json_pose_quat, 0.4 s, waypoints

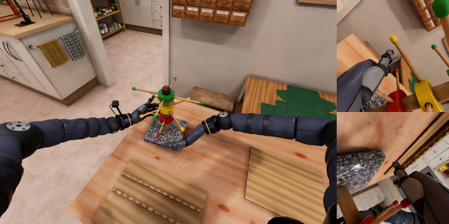R 493 -93 115, 55 83 -5, -72 44 -53, 0, tips 56 104 75, 21 106 124, 4 107 126, -13 107 121, -32 103 103. L 604 -55 134, -27 -96 0, -95 27 18, 0, tips 56 -104 75, 21 -105 125, 4 -106 126, -12 -107 122, -32 -102 104. Base. Head -10 47. Camera 129 -14 640, 67 -11 -73, -17 -99 0
{"right": {"position": [0.493, -0.093, 0.115], "rotation": [0.672, -0.508, 0.518, 0.144], "gripper": 0.000, "thumb": [0.056, 0.104, 0.075], "index": [0.021, 0.106, 0.124], "middle": [0.004, 0.107, 0.126], "ring": [-0.013, 0.107, 0.121], "little": [-0.032, 0.103, 0.103]}, "left": {"position": [0.604, -0.055, 0.134], "rotation": [0.599, 0.476, -0.524, 0.374], "gripper": 0.000, "thumb": [0.056, -0.104, 0.075], "index": [0.021, -0.105, 0.125], "middle": [0.004, -0.106, 0.126], "ring": [-0.012, -0.107, 0.122], "little": [-0.032, -0.102, 0.104]}, "base": [0.000, 0.000, 0.000], "head": [-0.169, 0.819]}

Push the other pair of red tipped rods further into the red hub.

{"right": {"little": [-0.032, 0.104, 0.102]}, "left": {"position": [0.601, -0.061, 0.133], "index": [0.021, -0.106, 0.124], "little": [-0.032, -0.104, 0.103]}}
